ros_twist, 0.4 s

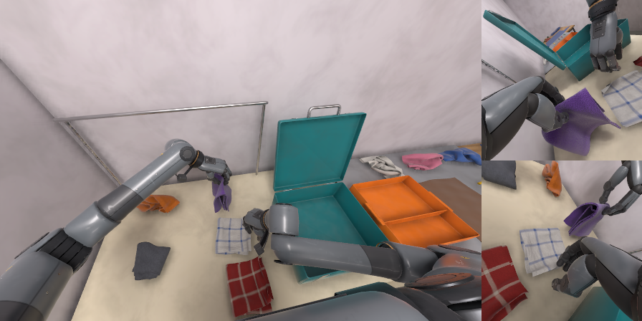R 345 -105 76, -15 -9 -98, 85 50 -17, 26, tips 17 26 124, 25 68 125, 6 68 125, -14 68 121. L 543 -4 152, 0 -11 -99, -1 99 -11, 7, tips 17 -38 122, 25 -61 124, 6 -61 125, -13 -56 121. Base. Head -10 45. Camera 130 -14 682, 70 -12 -71, -17 -98 0

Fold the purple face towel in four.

right_twist: {linear: {x: 0.000, y: 0.000, z: 0.000}, angular: {x: 0.00, y: 0.00, z: 0.00}}
right_gripper: {position: 0.026}
right_thumb: {thumb_x: 0.000, thumb_y: 0.000, thumb_z: 0.000}
right_index: {index_x: 0.000, index_y: 0.000, index_z: 0.000}
right_middle: {middle_x: 0.000, middle_y: 0.000, middle_z: 0.000}
right_ring: {ring_x: 0.000, ring_y: 0.000, ring_z: 0.000}
left_twist: {linear: {x: 0.007, y: -0.133, z: 0.003}, angular: {x: -0.13, y: -0.01, z: 0.00}}
left_gripper: {position: 0.000}
left_thumb: {thumb_x: 0.000, thumb_y: 0.000, thumb_z: 0.000}
left_index: {index_x: 0.000, index_y: 0.000, index_z: 0.000}
left_middle: {middle_x: 0.000, middle_y: 0.000, middle_z: 0.000}
left_ring: {ring_x: 0.000, ring_y: 0.000, ring_z: 0.000}
cmd_vel: {linear: {x: 0.000, y: 0.000}, angular: {z: 0.000}}
head: {pan: 0.00, tilt: 0.00}
